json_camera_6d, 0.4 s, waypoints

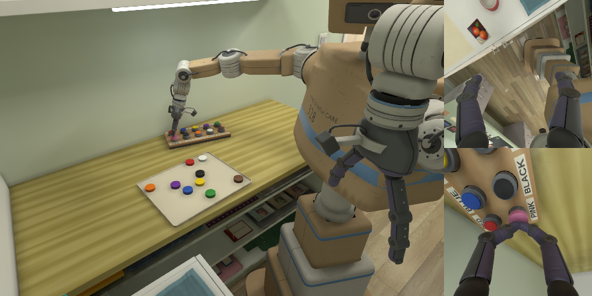R -229 -70 1277, -24 83 51, -2 52 -85, 0, tips 0 -4 145, 0 7 146. L 204 92 396, 3 85 52, -17 -51 84, 126, tips 0 75 146, 0 -74 147. Base. Camera 661, -3 -85 -52
{"right": {"position": [-0.229, -0.070, 1.277], "rotation": [0.970, 0.213, 0.113, -0.015, 0.522, -0.853], "gripper": 0.000, "thumb": [0.000, -0.004, 0.145], "index": [0.000, 0.007, 0.146]}, "left": {"position": [0.204, 0.092, 0.396], "rotation": [-0.984, 0.115, -0.133, -0.174, -0.512, 0.842], "gripper": 0.126, "thumb": [0.000, 0.075, 0.146], "index": [0.000, -0.074, 0.147]}, "base": [0.000, 0.000, 0.000]}

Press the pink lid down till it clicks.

{"right": {"position": [-0.227, -0.058, 1.283], "rotation": [0.973, 0.202, 0.108, -0.013, 0.521, -0.853], "gripper": 0.001, "thumb": [0.000, 0.033, 0.115], "index": [0.000, -0.043, 0.098]}, "left": {"position": [0.203, 0.092, 0.396], "rotation": [-0.984, 0.116, -0.133, -0.174, -0.511, 0.842], "gripper": 0.126, "thumb": [0.000, 0.075, 0.146], "index": [0.000, -0.074, 0.147]}, "base": [0.000, 0.000, 0.000]}
